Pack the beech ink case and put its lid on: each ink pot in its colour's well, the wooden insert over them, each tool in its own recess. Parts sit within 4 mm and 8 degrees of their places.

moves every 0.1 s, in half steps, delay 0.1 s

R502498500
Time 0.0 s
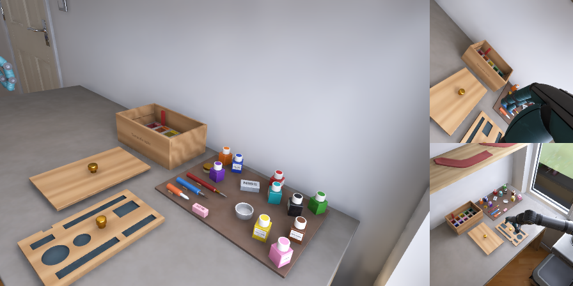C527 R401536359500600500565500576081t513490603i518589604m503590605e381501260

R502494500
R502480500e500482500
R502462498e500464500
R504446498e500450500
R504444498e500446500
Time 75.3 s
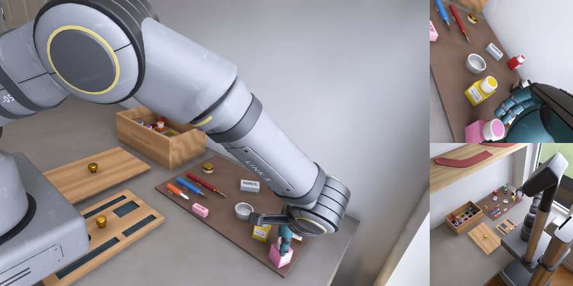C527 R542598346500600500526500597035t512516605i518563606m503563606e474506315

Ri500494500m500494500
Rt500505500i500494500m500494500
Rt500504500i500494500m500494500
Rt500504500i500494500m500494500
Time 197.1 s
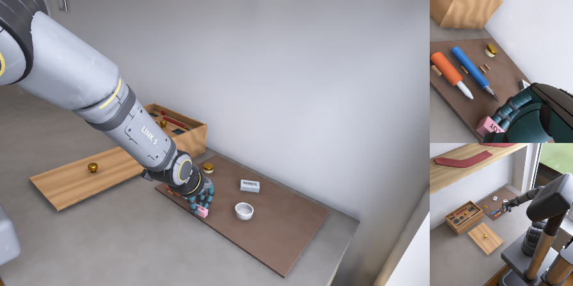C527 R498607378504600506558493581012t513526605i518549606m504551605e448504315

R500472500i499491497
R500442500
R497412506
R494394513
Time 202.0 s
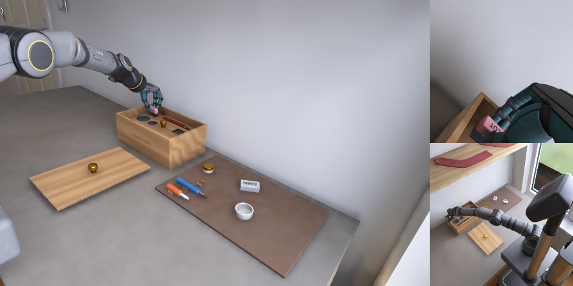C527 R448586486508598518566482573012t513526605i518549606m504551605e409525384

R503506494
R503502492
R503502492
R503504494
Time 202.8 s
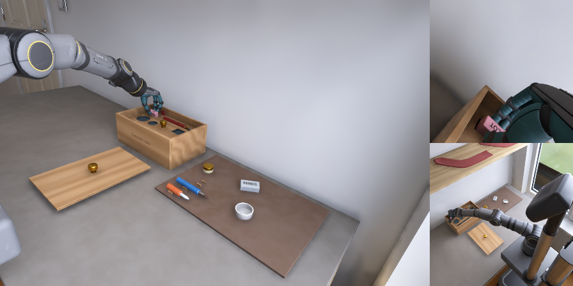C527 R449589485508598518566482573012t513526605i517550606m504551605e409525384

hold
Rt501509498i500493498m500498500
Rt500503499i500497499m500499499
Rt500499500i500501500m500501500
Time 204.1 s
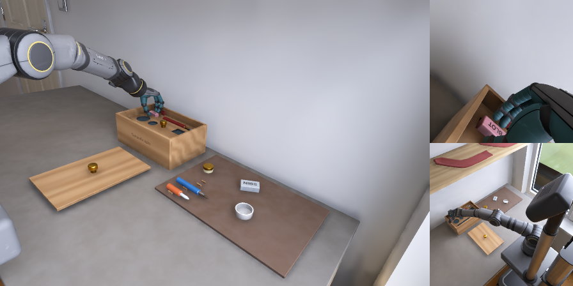C527 R449590485508598518566482573023t512521605i517557605m504557606e409526384

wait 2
R500476498t500499500i500502500m500502500
R502454496
R512436479
R525434455
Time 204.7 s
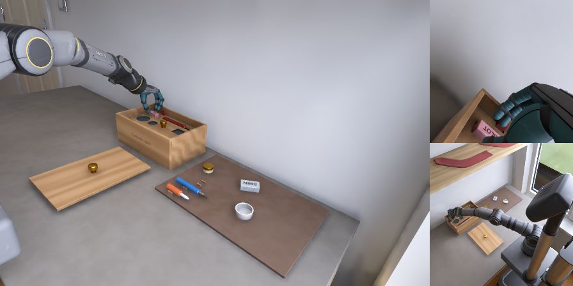C527 R449586485508598518566482573025t512521605i517558605m503558606e409524383

R543446422498500502500
R556464398496500502500
R564484381492498503500
R569496373489498505500
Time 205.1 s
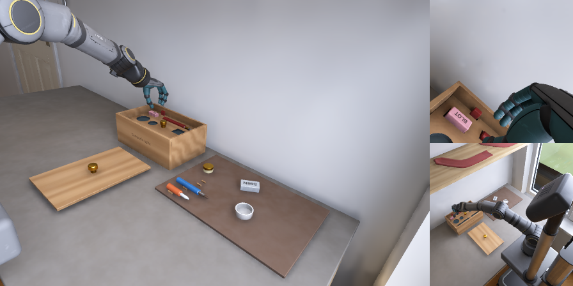C527 R455578474507598517566482573026t512521605i517559605m503558606e410508378

R570504369489498505500
R572508369489498505500
R572510367
R572510367492498503500
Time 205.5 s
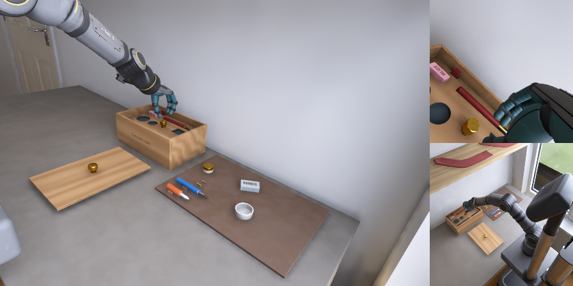C527 R466579453505599512565487575026t512521605i517559605m503558606e415496368

R570510369492498503500
R570510369489498505500
R572510369489498505500
R572512369489500505500
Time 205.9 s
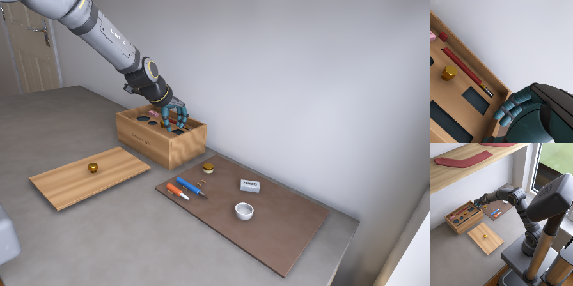C527 R476580432503600508565492576026t512521605i517559605m503558606e423490356

R571516373489498505500
R566522379489498505500
R561532390
R551542405
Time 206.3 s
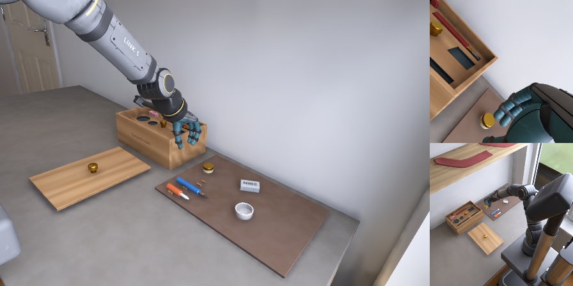C527 R487583412501600502564498577026t512521605i517559605m503558606e432489342

R541558426498500502500
R531570445
R518578466
R510576481
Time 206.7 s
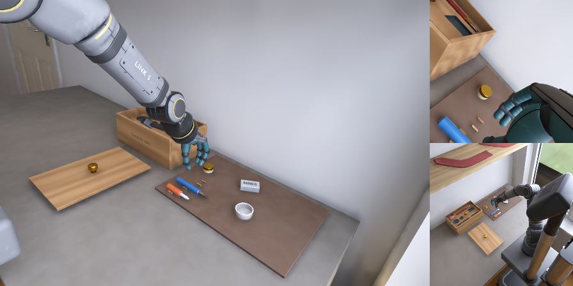C527 R492591401500600501564499577026t512521605i517559605m503558606e439493334

R503556492
hold
hold
hold
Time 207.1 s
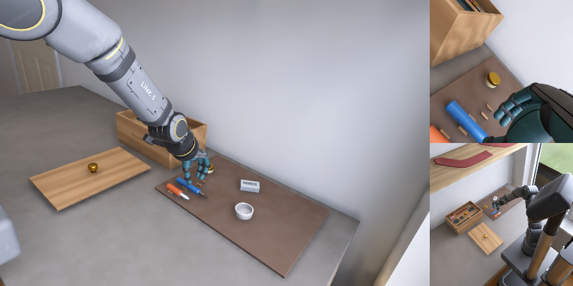C527 R494601399500600501564500577026t512521605i517559605m503558606e442498337

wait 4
R500500502
hold
R500500502
hold
hold
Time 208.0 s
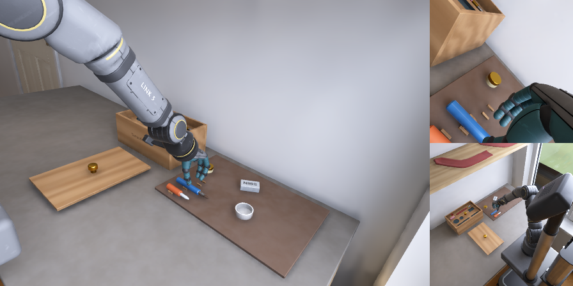C527 R493601399500600501564499577026t512521605i517559605m503558606e442498337

R500514500
R498528502498500500500
R498538502
R500538500
R500528498
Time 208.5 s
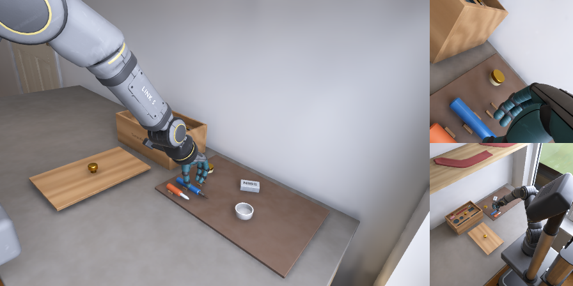C527 R493605399500600500564500577026t512521605i517559605m503558606e442499339

R500516500
hold
hold
hold
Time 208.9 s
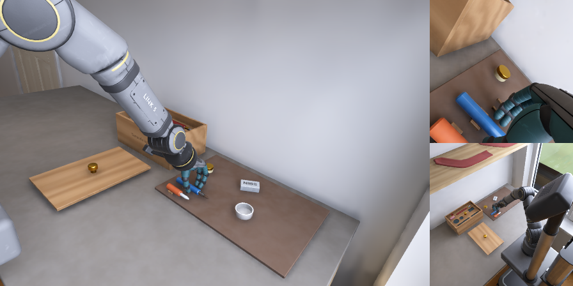C527 R493608399500600500564500577026t512521605i517559605m503558606e443501341

hold
Rt500506500i500496500m500494500
hold
Rt500506500i500496500m500494500
Rt500505500i500496500m500494500
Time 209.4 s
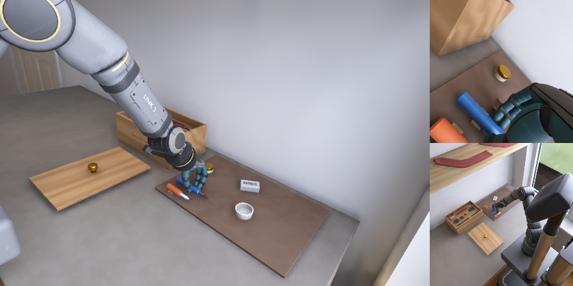C527 R493608399500600500564500577017t512525605i517556605m503554606e443501341

Rt500505500i501496501m500494500
Rt500500499i501496500m500499499
Ri500494500
Rt500503499i500496499m500498498
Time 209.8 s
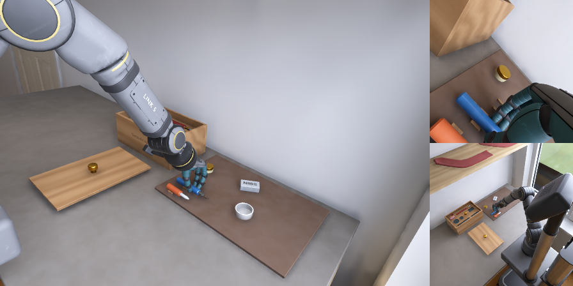C527 R493608399500600500564500577013t512526605i518552606m503551606e443501341

Rt501508499m500496499
Rt501512497i500495498m500495499
Rt501514496i499493497m500494498
hold
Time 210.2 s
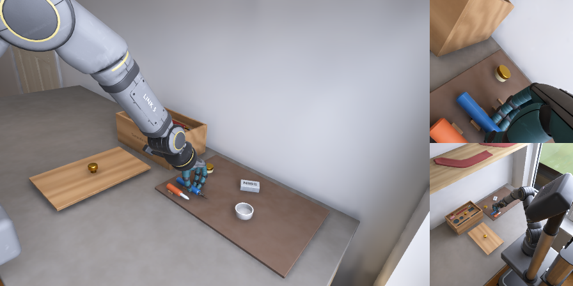C527 R493608399500600500564500577011t512527605i518551606m503550606e443501341

R500486500
R500460500
R502430500
R502402498
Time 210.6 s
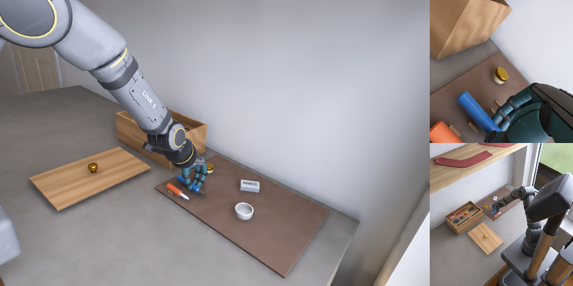C527 R493605399500600500564500577010t512528605i517550605m503550605e442500341

R498386504e476450443
R488380513
R474386529
R458402551498500504500
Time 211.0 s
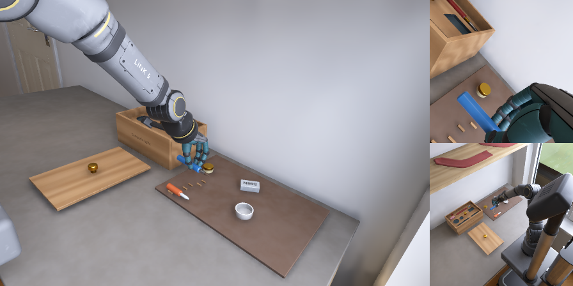C527 R492588400500600500564500577010t512528605i517550605m503550605e439492333

R439424573493500507500
R427448592489498511500
R418470603484498512500
R413486609484498512500
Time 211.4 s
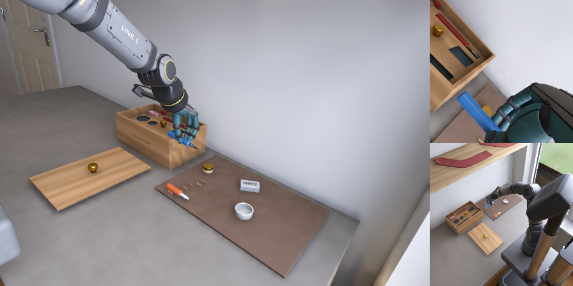C527 R483576412497600496564505577010t512528605i517550605m503550605e433487335

R411498610487500511500e487524575
R411504608487498511500
R411508608487498511500
R411508608487498511500
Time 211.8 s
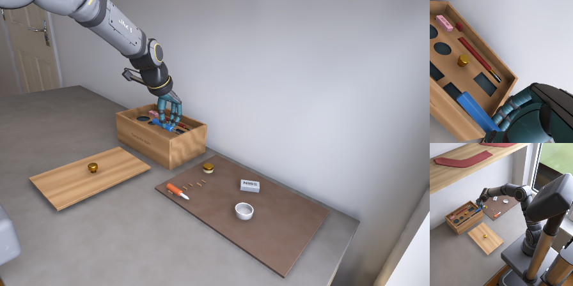C527 R469576429490599488563515576010t512528605i517550605m503550605e431490347

R411510608487498511500
R413510609484498512500
R418512599484498512500
R428512584489500509500
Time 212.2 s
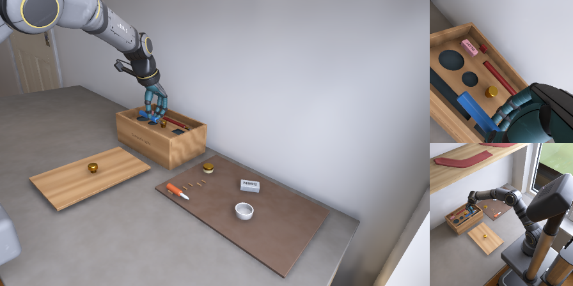C527 R456577446484597480560526575010t512528605i517550605m503550605e428499361

R440512569
R451514557498500502500
R463514542
R477510525
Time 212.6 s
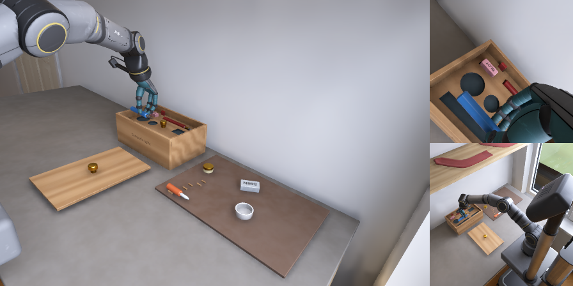C527 R446579458481595476560531574010t512528605i517550605m503550605e424510372

hold
hold
hold
Rt500512496m501494497
hold
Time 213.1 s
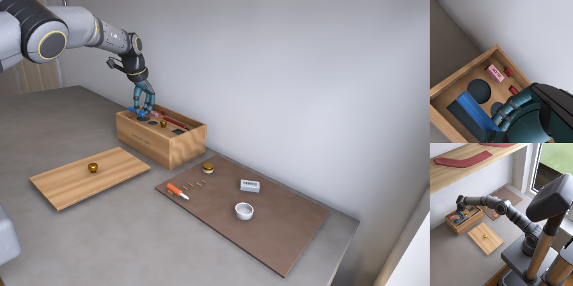C527 R444580460481595476559531574010t512528605i517550605m503550605e421513375

hold
hold
R502498498
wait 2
R504516498498498498500
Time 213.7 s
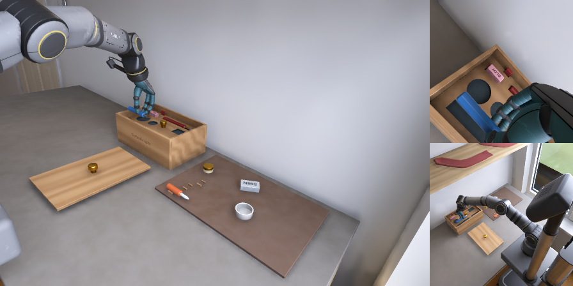C527 R444580460481595476559531574010t512527605i517550605m504550605e422513375

R504534500496496496500
R504548500
R502550500498496498500
R500538500
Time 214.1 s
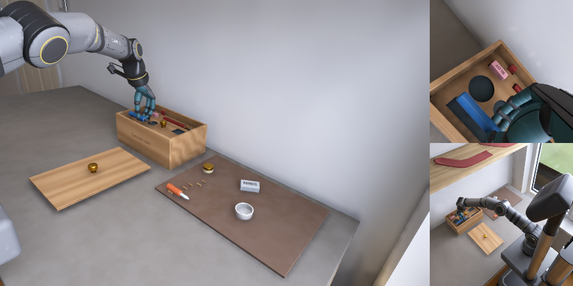C527 R445585460483595474559531575010t512527605i517550605m504550605e421515376

R500524500
hold
hold
R502500498
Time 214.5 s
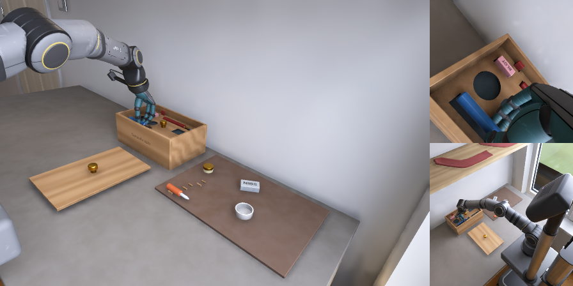C527 R444590460483595474558531575010t512527605i517550605m504550605e421518377

hold
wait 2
Rt500509497i500496499m500495498
Rt500503499i500499499m500498499
Rt500499500i500501500m500501500
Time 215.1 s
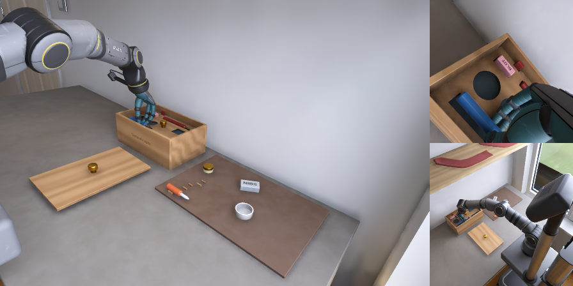C527 R445590460483595474558531575011t512527605i517550605m504550605e421518377

Rt500499500i500501500m500502500
Rt500498500i500502500m500502500
Rt500498500i500503500m500502500
Rt500496500i500504500m500505500
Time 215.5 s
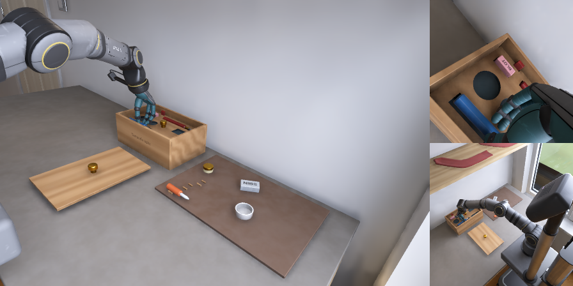C527 R445590460483595474558531575015t512525605i517552605m504552605e421518377

hold
Ri500502500
Rt501500500
Ri500501500
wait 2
R500472498t500497500i500503500m500503500
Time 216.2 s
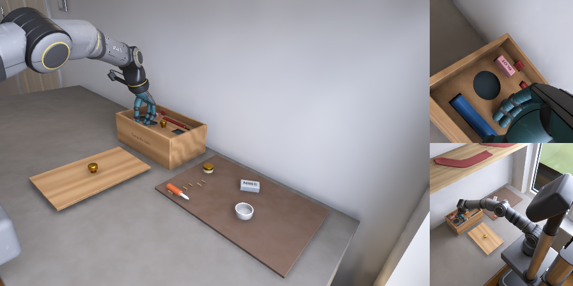C527 R445590460483595474558531575022t513522605i518556605m504557605e421518377

R502444496
R510418483m500502500
R523412462
R542432432506502497500e532410433
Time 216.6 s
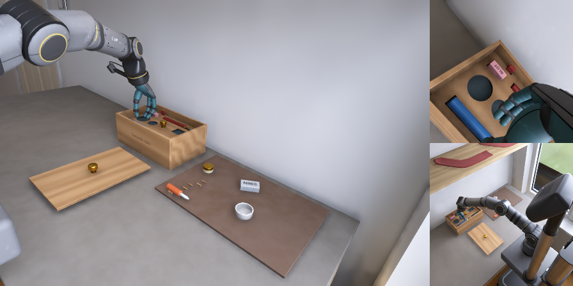C527 R445581459484595474558531575027t513519605i518559605m504559605e421514375

R559460406511502493500e537400410
R568490385513504489500e534402399
R571510375515502490500e524414400
R571524371515502490500
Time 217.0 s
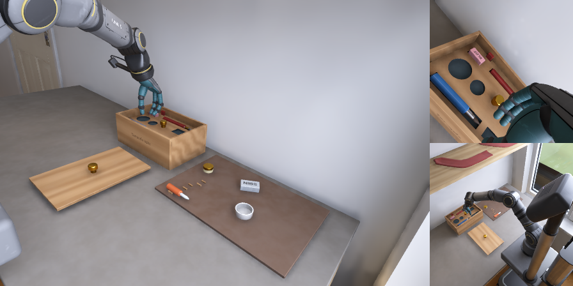C527 R454575445487597480560524576027t513519605i518559605m504559605e426500363

R573530372515502492500
R573532372513504491500
R573534374513504491500
R573536374513504491500
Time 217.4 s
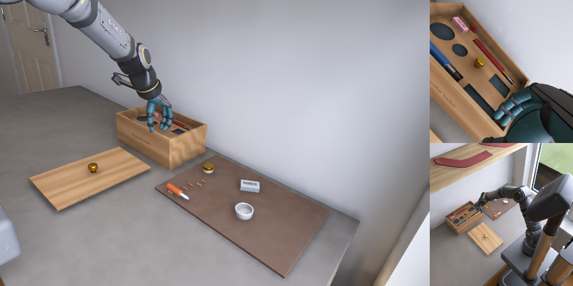C527 R465580425493599488562514577027t513519605i518559605m504559605e428489349

R571538375515502490500
R566542383515502490500
R561546394515502492500
R551556411
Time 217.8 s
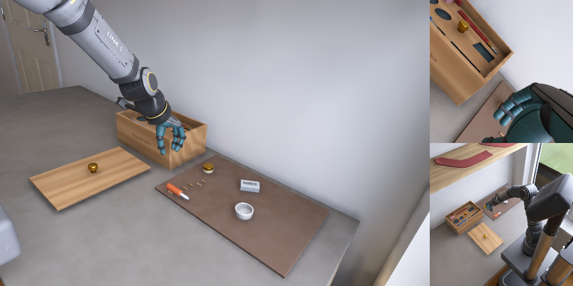C527 R476586406498600497564504577027t513519605i518559605m504559605e428485341

R543564428
R528570453
R517570472
R508550487
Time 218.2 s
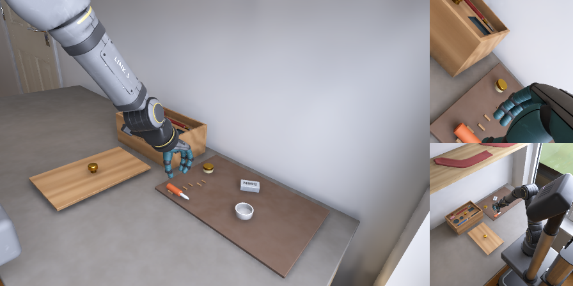C527 R482596396499600500564500577027t513519605i518559605m504559605e432488339

R505528495
R502510498
hold
hold
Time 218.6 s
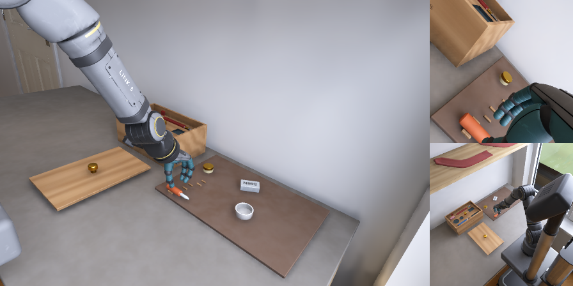C527 R483601395499600500564500577027t513519605i518559605m504559605e434491342

hold
hold
R500500500
hold
R500500502
hold
hold
R500500500
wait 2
R500514498500502498500
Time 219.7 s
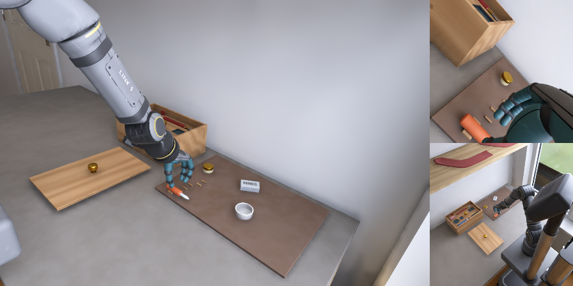C527 R483601395500600500564500577027t513519605i518559605m504559605e434491343

R500528496
R500538498
R502540498
R502528498
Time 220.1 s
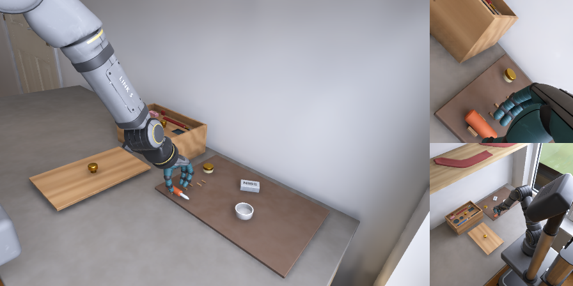C527 R483605395500600500565500576027t513519605i518559605m504559605e434493346

hold
hold
hold
hold
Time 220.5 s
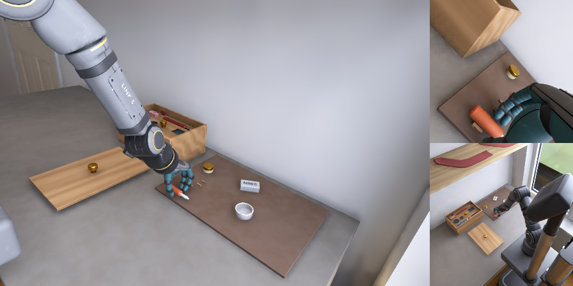C527 R483608395501600500565500576027t513519605i518559605m504559605e434495348

Rt500504500i500498500m500497500
R500500500t500506500i500496500m500495500
Rt500506500m500495500
Rt500505500i500496500m500495500
Rt500505500i500496500m500495500
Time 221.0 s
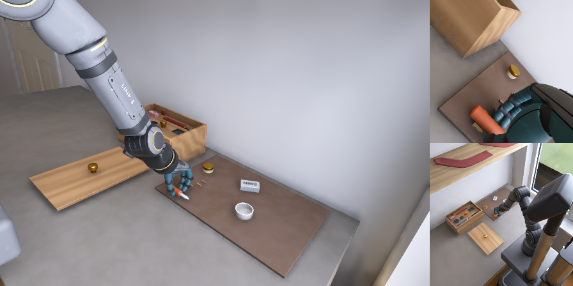C527 R483608395500600500565500576018t513525605i518555605m504554605e434495349

Rt500505500i500496500m500495500
Rt500500499i500496501m500500499
Rt500504499i500499500m500499499
Rt501509497i500497498m500497498
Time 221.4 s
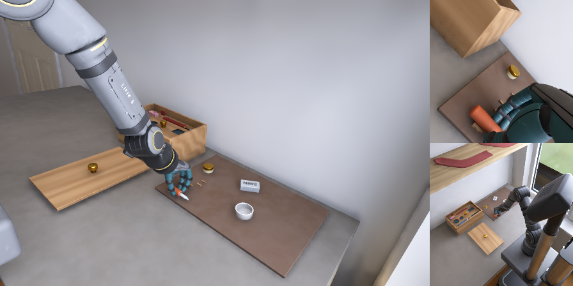C527 R483608395501600500565500576014t513526605i518552606m504552605e434495349

Rt501513496i500495497m500496499
R500496500i500494498
R500470500m500496499
R500440500m500495498
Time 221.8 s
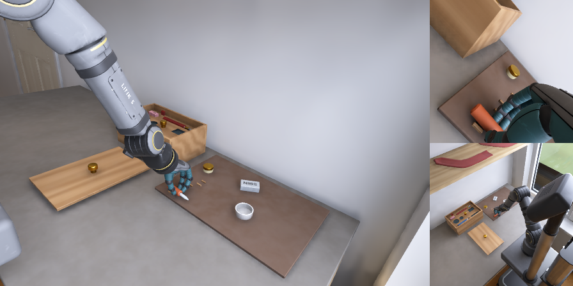C527 R483608395500600500565500576012t513528604i518553605m503552605e434495349

R500408500t500510497
R500386502
R496374514
R492374531
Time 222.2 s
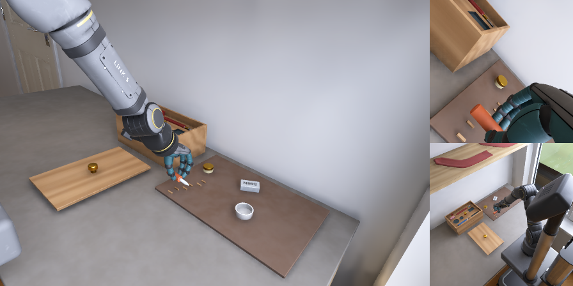C527 R483594395500600500565500576012t513528604i518552605m503552605e432488341

R481392560493498505500e503486444
R469416591487496511500e518510484
R460448616480496516500
R454474634478498520500
